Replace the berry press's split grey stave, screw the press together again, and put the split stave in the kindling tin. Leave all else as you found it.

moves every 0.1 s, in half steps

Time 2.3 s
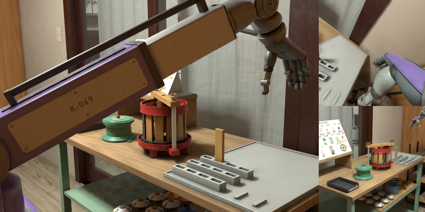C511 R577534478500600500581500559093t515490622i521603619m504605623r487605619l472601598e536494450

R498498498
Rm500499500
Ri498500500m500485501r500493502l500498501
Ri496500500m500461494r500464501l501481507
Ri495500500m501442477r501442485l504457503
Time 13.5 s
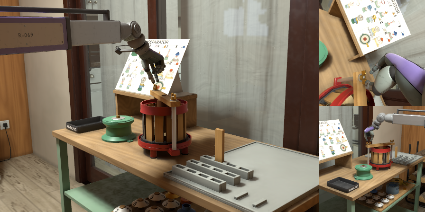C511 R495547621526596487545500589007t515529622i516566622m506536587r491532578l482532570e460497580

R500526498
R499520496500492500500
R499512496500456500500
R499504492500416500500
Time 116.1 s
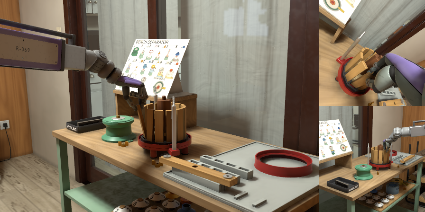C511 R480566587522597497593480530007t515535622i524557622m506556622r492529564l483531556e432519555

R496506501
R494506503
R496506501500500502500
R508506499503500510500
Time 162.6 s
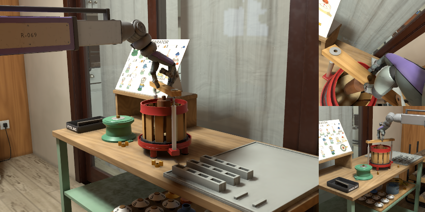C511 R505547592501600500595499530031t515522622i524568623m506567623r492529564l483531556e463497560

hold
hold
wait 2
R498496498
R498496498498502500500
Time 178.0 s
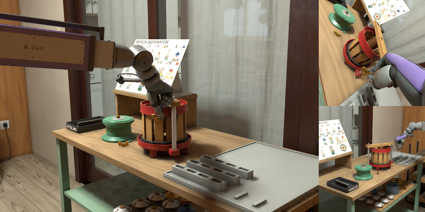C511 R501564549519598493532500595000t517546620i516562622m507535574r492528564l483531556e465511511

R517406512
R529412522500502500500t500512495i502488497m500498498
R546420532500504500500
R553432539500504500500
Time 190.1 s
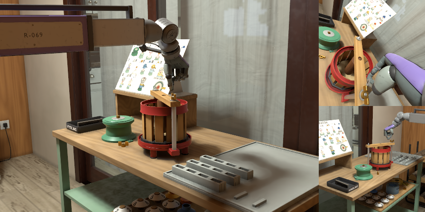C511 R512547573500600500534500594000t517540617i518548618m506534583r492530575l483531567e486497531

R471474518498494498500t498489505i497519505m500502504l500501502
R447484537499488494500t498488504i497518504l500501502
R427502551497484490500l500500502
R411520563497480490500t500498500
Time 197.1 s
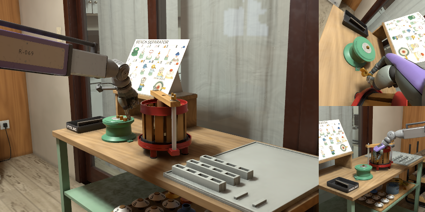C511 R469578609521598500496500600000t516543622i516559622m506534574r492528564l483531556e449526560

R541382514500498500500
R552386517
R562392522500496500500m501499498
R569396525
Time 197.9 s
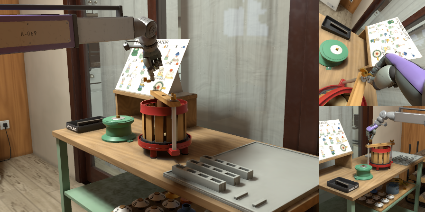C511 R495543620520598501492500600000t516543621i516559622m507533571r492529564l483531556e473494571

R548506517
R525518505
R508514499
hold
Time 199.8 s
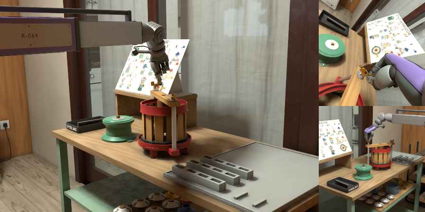C511 R500548621520598502492500600000t516543621i516559622m507533571r492529564l483531556e480498573

R494502497
R496502497502498502500
R501504496501498506500
R503504496
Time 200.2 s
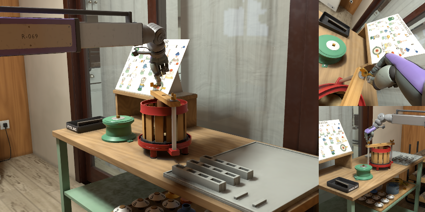C511 R500549621518598502491499600000t516543622i516559622m507533570r492529564l483531556e480499573

R501504496499500504500
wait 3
R501496496t502511495i501490497
R501498496t501504499i501496499r500500499
Rt500499500i501500500r500500501
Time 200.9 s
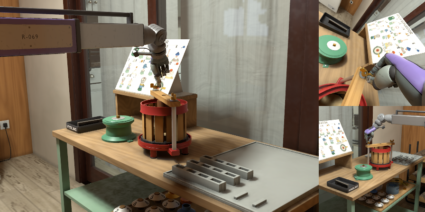C511 R500550621517599502491500600000t516542622i517560622m507533570r492528564l483531556e481500573

Ri500501500r499500500
R500498498t500499500r500500499
Rt500499500r500500499
Rt500497500i500502501
Rt499490500i499507501m500500504r500500503l500499504
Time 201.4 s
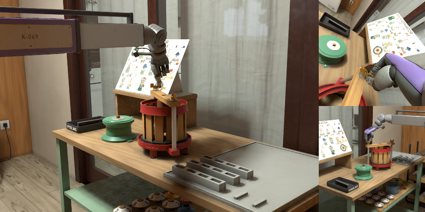C511 R500550621517599502491500600000t516539622i516562622m507533570r492528565l483531557e481500573

Rt499487500i499510501m499501505r500501506l500500505
Rt499486500i499511500m499501511l500500506
Rt500488500i500509500m499501506l500500506
Ri500505500r500501503l500501508
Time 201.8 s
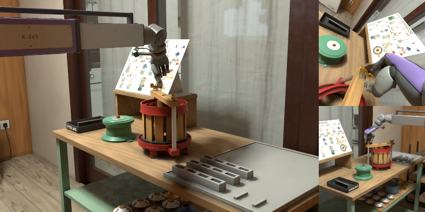C511 R500550621517599502491500600015t515524622i515574623m506534580r492529571l482531564e481500573

Rt500496500i500501500m500501505r500501503
Rr499501503l500502505
R497492506498498514500m500501505r499501503l500501502
R496488518496494532500m500501503r499501503l500501502
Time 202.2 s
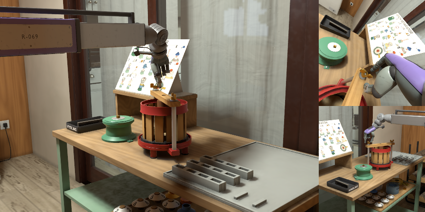C511 R499550622511599501490500600018t515521622i515575623m506535585r491531576l482532569e482500574

R490488513496494532500m500501502
R480492495m500501502r500500501l501500502
R465494491l501500501
R455496504
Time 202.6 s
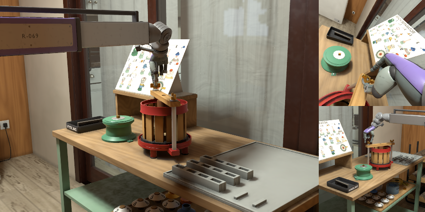C511 R494549623500600500488500599019t515521622i515574623m506536587r491531578l482532570e486498576

R460498527
R474500541
R500498546
R524498544
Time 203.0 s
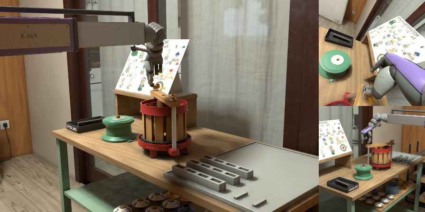C511 R491549631500600499488501599023t516517622i515574623m506536587r491531578l482532570e481499583

R543498526t500505500
R552498501t499506499
R546498472t497505499
R533498452
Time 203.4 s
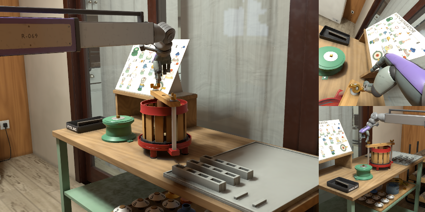C511 R499549631500600500488500599014t517526621i515574623m506536587r491531578l482532570e489499585

R505498446t496498500
R481498449t496495501
R460498466t498494501
R449498487t500493502
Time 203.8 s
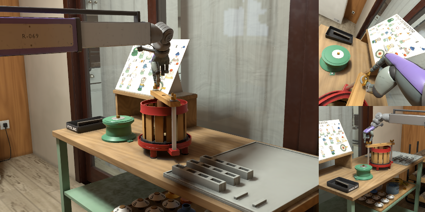C511 R496549623500600500488500599016t511524621i515574623m506536587r491531578l482532570e487499577

R452498514t502494501
R463498535t503496501
R488498547t505499500
R512498548t505503500
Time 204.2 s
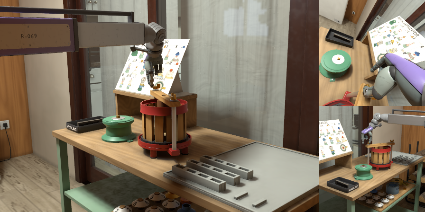C511 R490549630500600499488501599027t514513623i515574623m506536587r491531578l482532570e481499582

R536498533t504506500
R550498515t501509499
R552498487t498509499
R543498463t495506499
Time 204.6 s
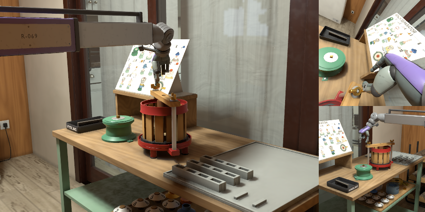C511 R498549632500600499488501599016t520524622i515574623m506536587r491531578l482532570e488499586

R519498448t494501499
R494498443t495498500
R470498456t496495501
R453498475t498493501
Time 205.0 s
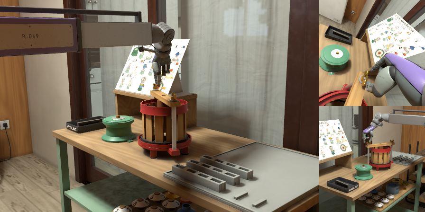C511 R497549623500600500488500599014t512526621i515574623m506536587r491531578l482532570e488499577

R449498503t500493501
R456498526t503494501
R476498543t505497501
R499498550
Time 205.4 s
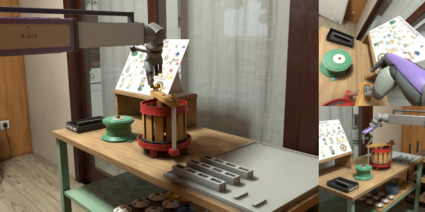C511 R490550628500600499488501599026t513515622i515574623m506536587r491531578l482532570e481499581

R527498542t505504500
R545498526t503507500
R551498499t500508499
R548498472t496507499
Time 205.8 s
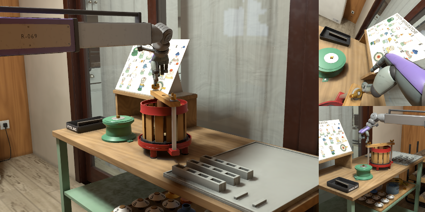C511 R497550633500600499488501599018t521522622i515574623m506536587r491531578l482532570e487499587

R531498452t495504499
R508498443t494500500
R480500451t495496501
R458500466t497494501
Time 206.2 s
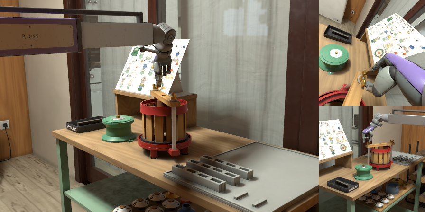C511 R498550624500600500488500599014t513527621i515574623m506536587r491531578l482532570e489499578

R449498491t499493501
R449498515t501493501
R469498536t503496501
R487498549t505499500
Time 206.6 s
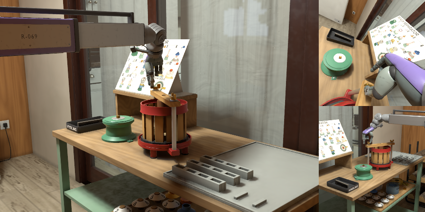C511 R490550627500600499488501599025t511515622i515574623m506536587r491531578l482532570e481499580

R516498545t506503500
R538498533t504506499
R549498511t501509499
R552496487t497509499
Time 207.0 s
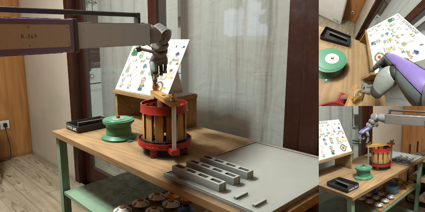C511 R496550633500600499488501599019t521521622i515574623m506536587r491531578l482532570e486500587

R540498461t495506500
R521498446t494501500
R491500446t494498500
R468498455t496494501
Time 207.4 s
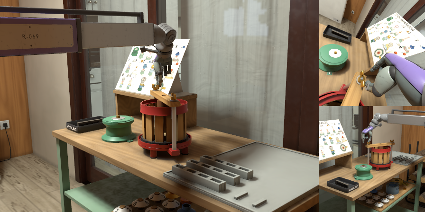C511 R499550624500600500488500599013t513528621i515574623m506536587r491531578l482532570e490499579

R452498479t498493501
R449498503t501492501
R464498527t503494501
R484498540t505497501
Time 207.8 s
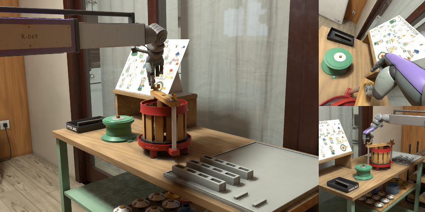C511 R491550626500600500488501599024t511516622i515574623m506536587r491531578l482532570e482500578

R499498534t505501501
R504498519t505505500
Rt503509499
Rt502512499
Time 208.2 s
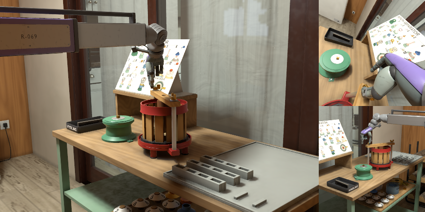C511 R491550629500600499488501599029t516511623i515574623m506536587r491531578l482532570e482500583

Rt501514498
Rt501516498
Rt501517498
Rt500517497
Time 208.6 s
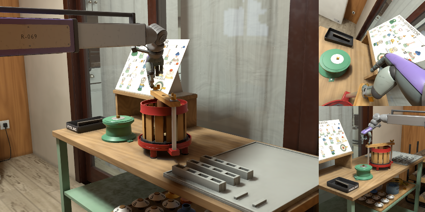C511 R491550629500600499488501599024t517516623i515574623m506536587r491531578l482532570e482500583

R502496502t500517497
R505496507t499516497
R505496509t498516497
R505496507
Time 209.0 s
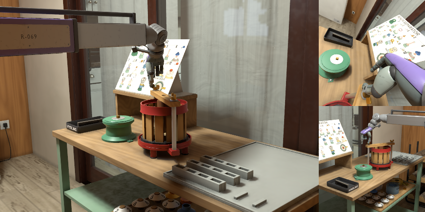C511 R491550630500600499488501599020t518520622i515574623m506536587r491531578l482532570e482500584

Rt497515496
Rt496514496
Rt495514496
Rt494514496i499499500
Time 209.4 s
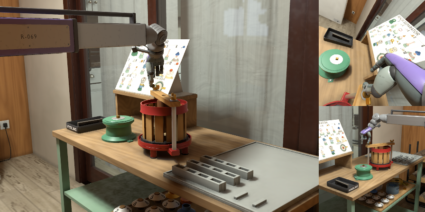C511 R491550630500600499488501599019t518522622i515574623m506536587r491531578l482532570e482500584

R500490498t494510497i500503500
R499482496t493505498i500506500
R499476496t492500499i500509500
R503476496t493492499i500510499
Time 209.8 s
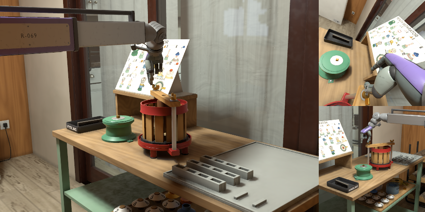C511 R490548630500600500488500599021t514523621i515581623m506536587r491531578l482532570e482498583

R503470496t494485500i500511499
R503458496t497481500i500511498
R497448494t503481501i500511498
R494446487t505484501i500510498
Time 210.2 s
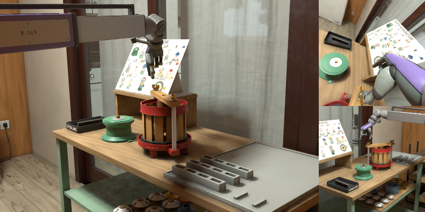C511 R490540630500600500488500599049t512501622i515595621m506536587r491531578l482532570e482492583

R487442476t504486500i500510497
R480440465t502491500
R475438458
R473440458
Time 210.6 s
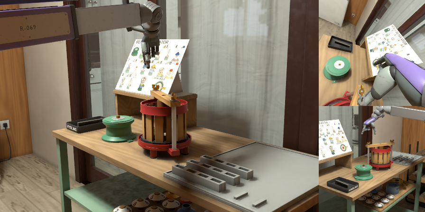C511 R486529623501600500488500599065t515490622i515603619m506536587r491531578l482532570e478482578

R479452465
R485468476
R494484487
hold
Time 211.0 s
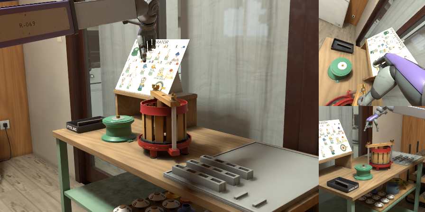C511 R484523620500600500488500599065t515490622i515603619m506536587r491531578l482532570e475477573

hold
hold
hold
hold
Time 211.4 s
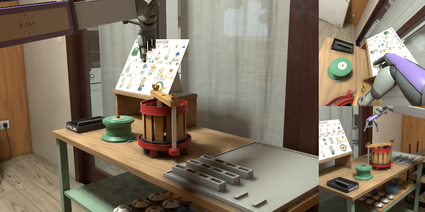C511 R484523620500600500488500599065t515490622i515603618m506536587r491531578l482532570e475477573

hold
hold
hold
hold
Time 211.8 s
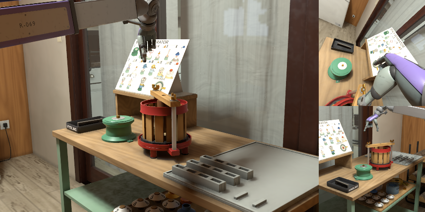C511 R484523620500600500488500599065t515490622i515603619m506536587r491531578l482532570e475477573

done
